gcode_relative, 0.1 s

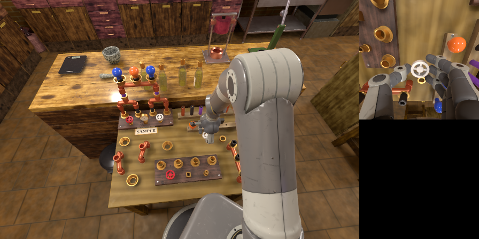R 463 307 120, 2 2 -100, 79 61 2, 42, tips 0 -32 176, 30 24 177, 0 34 179, -30 28 177. Base. Head 32 55. Camera 1 195 922, 48 30 -82, 53 -85 0

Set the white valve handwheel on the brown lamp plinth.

G91 G1 X-19.3 Y-11.3 Z1.2 A0.0 B0.0 C0.0 S27.4
M100 (ring) 0.0 1.5 0.1
